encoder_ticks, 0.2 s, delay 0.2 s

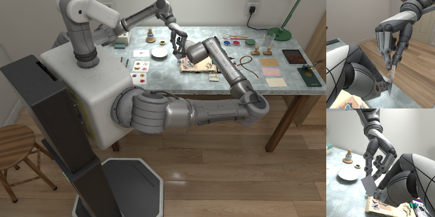R joints 62 40 -53 105 -129 47 -133, 594 82 931, 8 44 -89, 78 52 33, 0, tips 18 49 133, 18 61 136, 7 48 68, -11 46 60. L joints 51 43 -27 89 108 -86 -13, 618 143 925, -46 -28 -84, -36 93 -11, 0, tips 18 -49 132, 18 -58 135, 7 -48 68, -11 -46 60. Torso joints 647. Camera -190 -584 1666, 46 48 -75, 71 -70 0
2753,2499,1441,3248,585,2588,540,0,18,49,133,18,61,136,7,48,68,-11,46,60,2628,2533,1744,3063,3272,1065,1900,0,18,-49,132,18,-58,135,7,-48,68,-11,-46,60,647

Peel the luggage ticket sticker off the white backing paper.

2742,2516,1439,3261,590,2580,534,0,18,47,134,18,62,136,7,48,68,-11,46,60,2629,2533,1745,3060,3273,1065,1900,0,21,-81,113,26,-20,111,7,-48,68,-11,-46,61,647
